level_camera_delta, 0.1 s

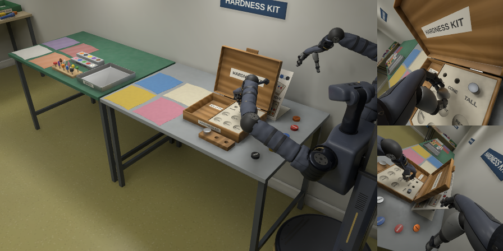R 625 763 1722, 0 100 0, -69 0 72, 96, tips 15 -12 123, 21 106 124, 4 106 125, -13 107 122, -28 104 102. L 297 995 1738, 0 100 0, 32 0 -95, 26, tips 15 -26 124, 24 -68 125, 6 -68 125, -10 -43 56, -22 -42 51. Base. Camera 1123, -1 55 84, 100 1 0

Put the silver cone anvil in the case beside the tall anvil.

R500500500 L516503533500500500485t502479493i499510497m500511496r500500500l500500500 B500500500
